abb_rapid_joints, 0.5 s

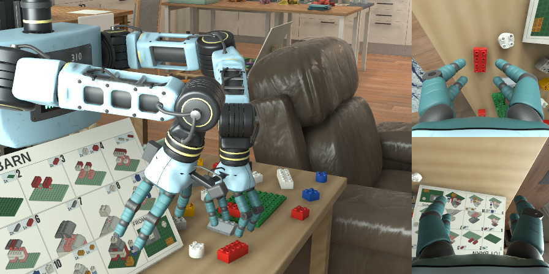R joints 106 24 -115 52 120 -106 108, 531 -236 201, -39 -4 -92, 11 -99 -1, 112, tips 19 -66 131, 19 66 131, -19 66 131, -19 -66 131. L joints 94 15 -108 75 99 -75 46, 524 49 78, -1 0 -100, -98 20 1, 49, tips 19 33 131, 19 -33 131, -19 -33 131, -19 33 131. Torso joints 617. Base. Camera 1071 -958 626, -50 81 -30, 85 52 1
T_ROB_R: MoveAbsJ [105.6,24.1,-115.3,51.9,120.0,-106.3,108.1], vmax, fine, tool0;
T_ROB_R: g_MoveTo 111.7;
T_ROB_R: Set_thumb [18.6,-65.9,131.2];
T_ROB_R: Set_index [18.6,65.7,131.2];
T_ROB_R: Set_middle [-18.6,65.8,131.2];
T_ROB_R: Set_ring [-18.6,-65.7,131.2];
T_ROB_L: MoveAbsJ [94.5,15.5,-108.4,75.2,98.9,-74.6,46.1], vmax, fine, tool0;
T_ROB_L: g_MoveTo 49.0;
T_ROB_L: Set_thumb [18.5,32.6,130.7];
T_ROB_L: Set_index [18.6,-32.6,131.4];
T_ROB_L: Set_middle [-18.6,-32.7,131.5];
T_ROB_L: Set_ring [-18.6,32.9,131.1];
Set_torso [617.1];
Set_base [0.0,0.0,0.0];

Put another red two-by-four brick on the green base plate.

T_ROB_R: MoveAbsJ [105.5,24.1,-115.3,51.8,120.0,-106.2,108.1], vmax, fine, tool0;
T_ROB_R: Set_middle [-18.6,65.7,131.2];
T_ROB_L: MoveAbsJ [93.5,15.2,-109.6,74.7,98.4,-72.8,46.1], vmax, fine, tool0;
T_ROB_L: Set_thumb [18.5,32.3,130.7];
T_ROB_L: Set_index [18.6,-33.0,131.4];
T_ROB_L: Set_middle [-18.6,-33.0,131.5];
T_ROB_L: Set_ring [-18.6,33.2,131.1];
Set_torso [618.0];
Set_base [0.1,0.0,0.0];
